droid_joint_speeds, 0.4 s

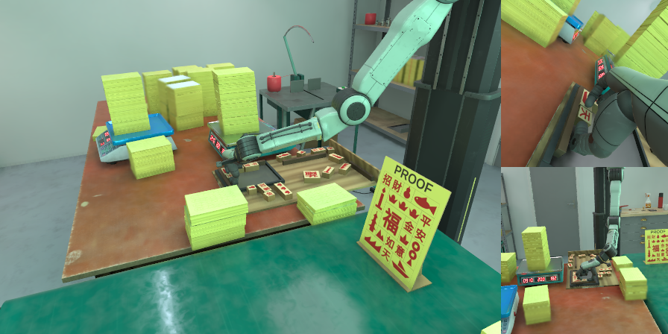R joints 29 28 49 -54 -70 92, 538 -443 810, -5 -26 -96, -23 -94 27, 19, tips 23 30 128, 23 82 131, 8 54 76, -13 51 68. Torso joints 739. Base. Camera 1111 614 1439, -48 -76 -44, -83 55 -4

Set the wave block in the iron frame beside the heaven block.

[0.00, -0.05, 0.21, 0.05, -0.09, -0.14, 0.85, 0.000, 0.001, 0.002, 0.000, 0.000, 0.000, 0.000, -0.004, 0.024, 0.000, -0.006, 0.021, 0.000, 0.000, 0.000, 0.000]
